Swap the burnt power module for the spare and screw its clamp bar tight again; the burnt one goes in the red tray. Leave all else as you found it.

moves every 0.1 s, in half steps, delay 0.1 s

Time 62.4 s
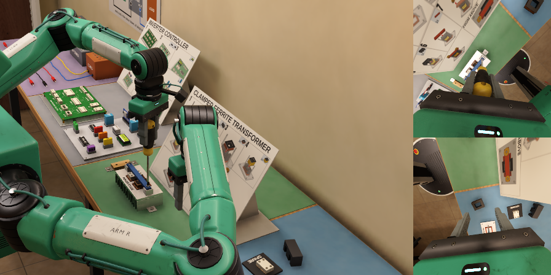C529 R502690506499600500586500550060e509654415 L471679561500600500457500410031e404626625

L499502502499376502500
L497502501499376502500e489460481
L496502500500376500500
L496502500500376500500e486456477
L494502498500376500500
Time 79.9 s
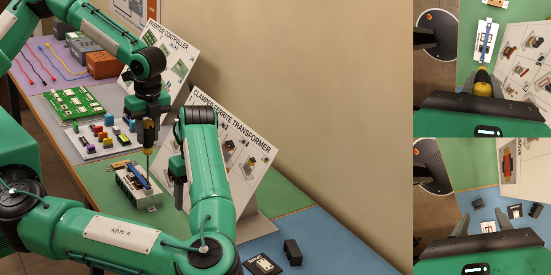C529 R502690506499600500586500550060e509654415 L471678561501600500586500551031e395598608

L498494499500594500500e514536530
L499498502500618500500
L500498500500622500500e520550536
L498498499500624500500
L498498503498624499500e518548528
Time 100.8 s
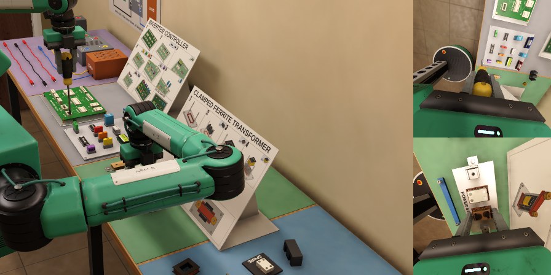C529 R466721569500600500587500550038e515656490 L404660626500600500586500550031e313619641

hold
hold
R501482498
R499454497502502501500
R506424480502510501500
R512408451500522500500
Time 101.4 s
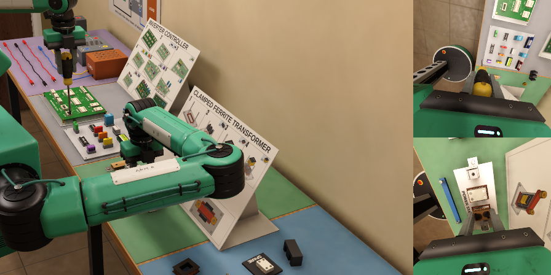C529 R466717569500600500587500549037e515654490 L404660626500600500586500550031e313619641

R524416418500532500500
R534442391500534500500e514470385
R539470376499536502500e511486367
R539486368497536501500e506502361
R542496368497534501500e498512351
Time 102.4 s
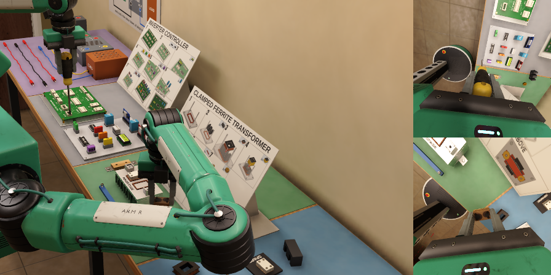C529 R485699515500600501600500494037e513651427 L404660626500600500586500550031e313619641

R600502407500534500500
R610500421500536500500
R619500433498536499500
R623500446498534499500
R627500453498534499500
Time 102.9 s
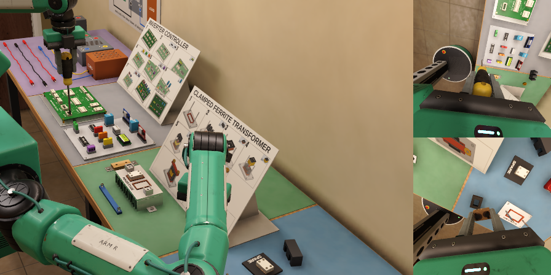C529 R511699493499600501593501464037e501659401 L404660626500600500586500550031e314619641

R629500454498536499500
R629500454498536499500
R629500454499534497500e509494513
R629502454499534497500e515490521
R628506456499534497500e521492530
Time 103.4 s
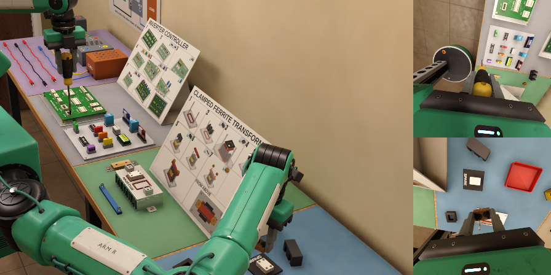C529 R543699482499600500578501437037e501660401 L404660626500600500586500550031e314619641

R622520457500536500500e523496534
R616540460500534500500
R591554468499530497500
R555560481498524496500
R525546490499516497500
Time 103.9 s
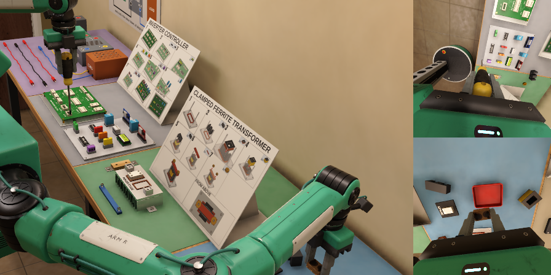C529 R573707472499600501556501417037e506660408 L404660626500600500586500550031e314619641

R507524497
hold
R497498501
hold
hold
hold
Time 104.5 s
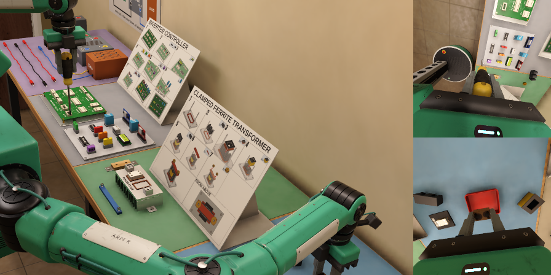C529 R576713471500600501550501413037e506661409 L404660626500600500586500550031e314619641

R496498502
hold
hold
hold
R501522498498500499500
R505548496
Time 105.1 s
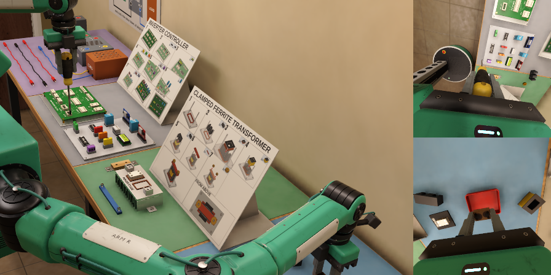C529 R576713471500600501550501413037e506661409 L404660626500600500586500550031e314619641

R507564497
R504562498500498500500
R501548498
R498528499
R498516499
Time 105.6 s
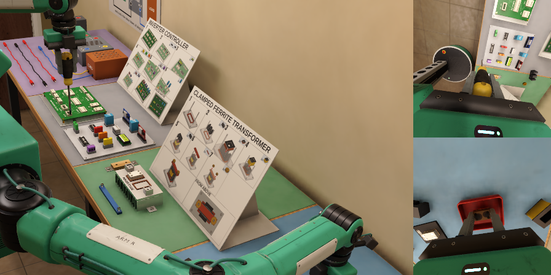C529 R578728471500600500551500414037e507665410 L404660626500600500586500550031e314619641

R497512501
R498506499
hold
R497502501500500500500
hold
R497504501500500500511
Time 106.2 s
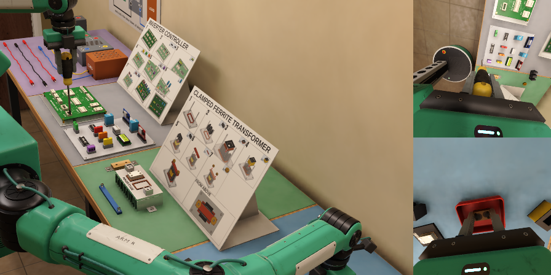C529 R578730471500600499551499414037e507665410 L404660626500600500586500550031e314619641

hold
hold
R498496499
R498492499
R498472499
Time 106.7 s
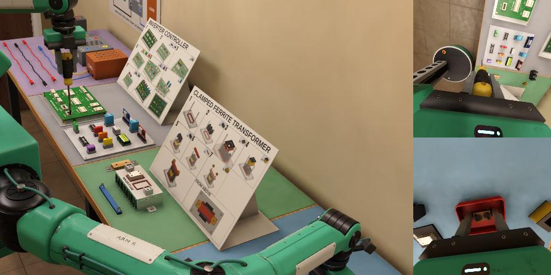C529 R578731471500600499551499414048e507665410 L404660626500600500586500550031e314619641

R497446501
R495418504e499474502
R490404508500498500500
R477396521500496500500
R460402536500494500500
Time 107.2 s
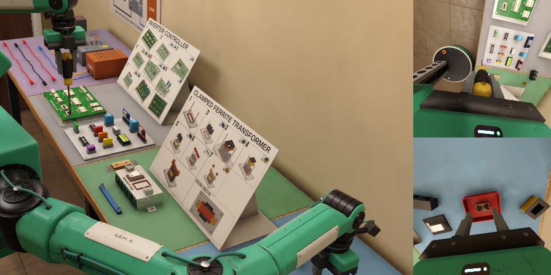C529 R577716471500600500551499414048e507661410 L404660626500600500586500550031e314619641

R442422558500494500500
R428450572499494502500
R419480581
R419504581500496500500e510490521
R427532574500496500500
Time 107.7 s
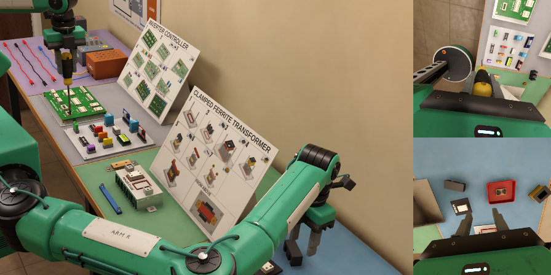C529 R562700486500600499555499416048e508658412 L404660626500600500586500550031e314619641

R437550562500496500500
R459558538502496501500
R480552516
R493530503
hold
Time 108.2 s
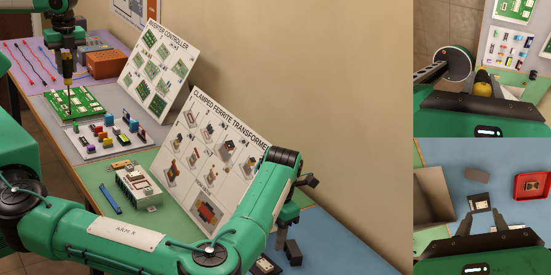C529 R549711499500600499557499418048e509659415 L404660626500600500586500550031e314619641

R498498499
hold
hold
hold
R497526498500498500510
R493554496
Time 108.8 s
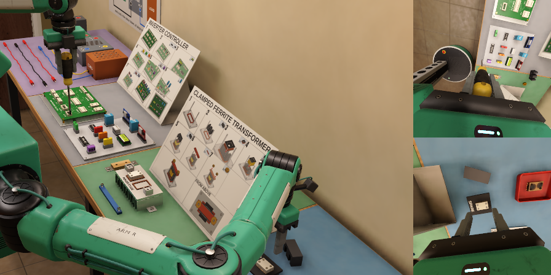C529 R549713499500600500558500418048e509659415 L404660626500600500586500550031e314619641

R493568496499498502500
R495560497
R497546498
R497530498
R498514499
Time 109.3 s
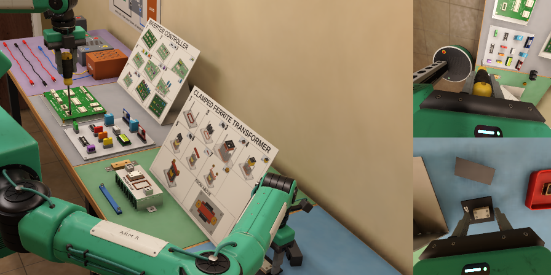C529 R548728499499600499559500419058e509664414 L404660626500600500586500550031e314619641

hold
hold
hold
R497498501501500498460
R497498501501500498460
R498498499500500500460
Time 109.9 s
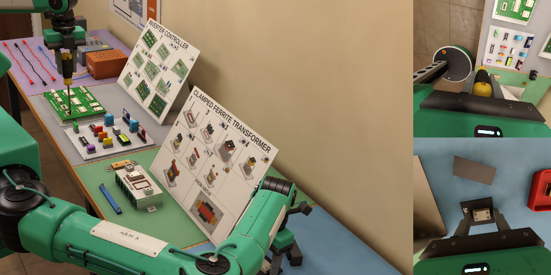C529 R548730499500600500559500419041e509664414 L404660626500600500586500550031e314619641

R498498499500500500490
R498482499500498500490
R498454499500496500490
R490420501500488500500e498476499
R476394504500476500500e499468502
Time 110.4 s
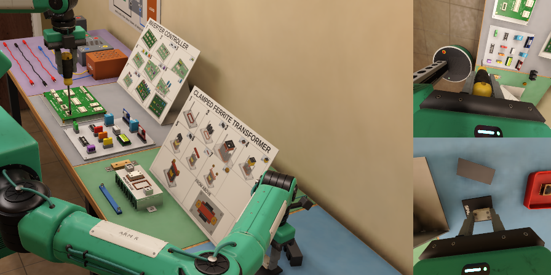C529 R548726499500600500560500420037e509663414 L404660626500600500586500550031e314619641

R453388510500466500500e497468498
R424404518500462500500
R400430526500460500500
R384456533500460500500
R374480533499460502500
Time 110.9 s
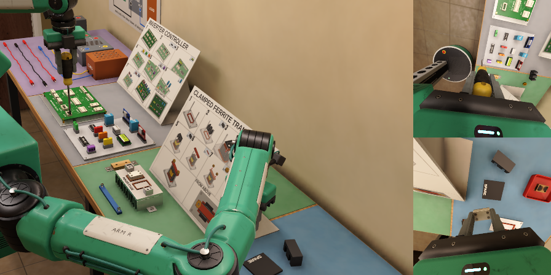C529 R531701503501600500582499443037e508657413 L404660626500600500586500550031e314619641

R371492534499460502500
R372498537500460500500e515486533
R372500541500462500500e520480543
R374500548499462502500e526478567
R382502562501460503500e530474590
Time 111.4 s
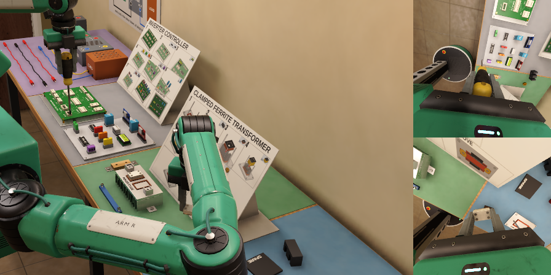C529 R499699512501600499597498475037e511653419 L404660626500600500586500550031e314619641

R393502579501460503500
R406500594502460501500
R422500607502460501500
R439500618502460501500
R452504624502462501500e501488648
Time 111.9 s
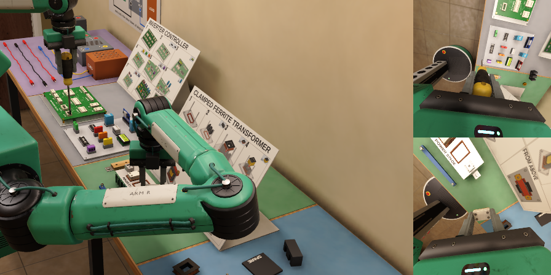C529 R475699535501600500599499511037e518647449 L404660626500600500586500550031e314619641

R461508627502462501500
R468526620502462501500
R473548609502462501500
R480564580503468499500
R489566543503478499500
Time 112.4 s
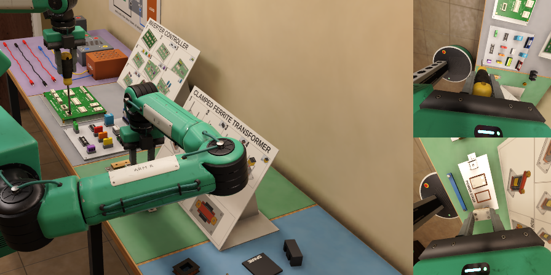C529 R466706565500600499590500543037e516648484 L404660626500600500586500550031e314619641

R497552512503488499500
R500526500500494500500
hold
R501498498500500500500
hold
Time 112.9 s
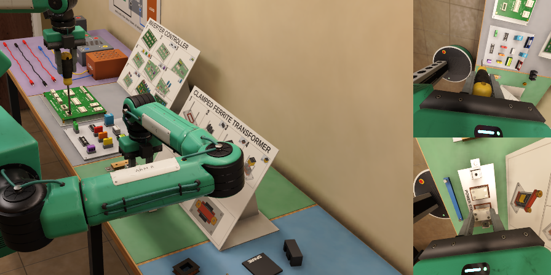C529 R465715569500600500586500551037e515654491 L404660626500600500586500550031e313619641

R501506498
R503516499
R504522498502500501500
R504520498
R501516498
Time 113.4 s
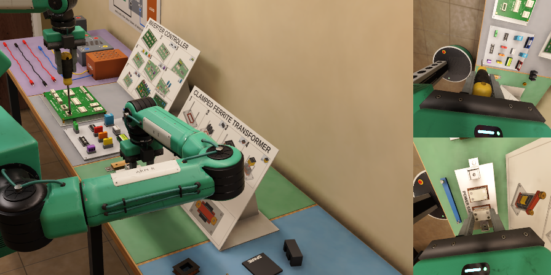C529 R466718569500600500586500551037e515656490 L404660626500600500586500550031e313619641

R499514497
R499508497
R501506498
hold
hold
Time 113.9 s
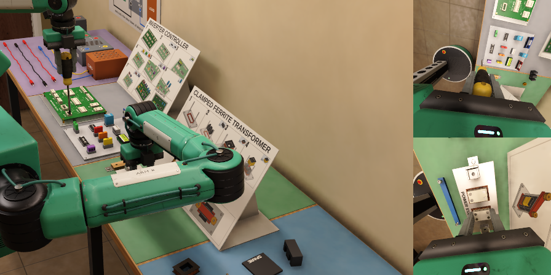C529 R466721569500600500586500551037e516658490 L404660626500600500586500550031e313619641

R501502498500500500513 L499498497
hold
hold
hold
R498486496
R498464496e497478501
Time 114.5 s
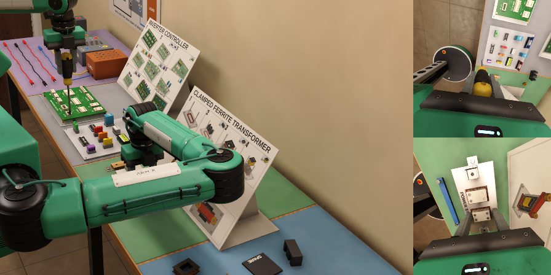C529 R466721569500600500586500551050e515658490 L404660626500600500586500550031e313619641

R481454493e495470504
R450460485
R424478478
R412492474
R420508477500502500500
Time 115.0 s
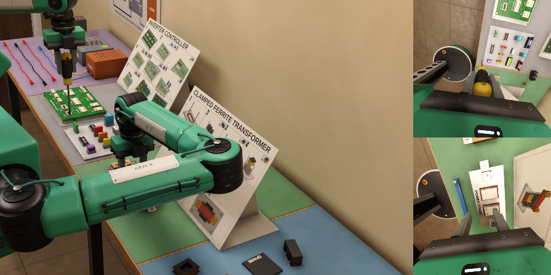C529 R457713567500600500586500551050e514652493 L404660626500600500586500550031e313619641

R443522482
R467524488
hold
hold
R499498497
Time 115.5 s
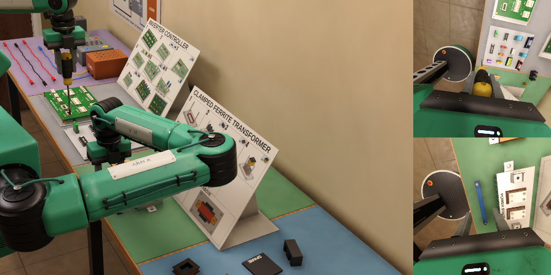C529 R444717563500600500587500550050e512653499 L404660626500600500586500550031e313619641

hold
R500514496500500500480
R502540494
R501556491
R500556493
